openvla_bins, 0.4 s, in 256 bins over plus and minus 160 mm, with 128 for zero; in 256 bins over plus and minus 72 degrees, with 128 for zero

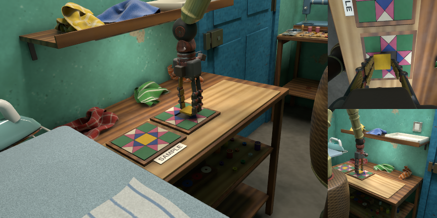R 95 -12 1052, 9 90 42, -71 -24 66, 54. Camera 1273, -9 -90 -43

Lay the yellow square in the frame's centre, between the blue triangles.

117 126 140 128 128 127 94
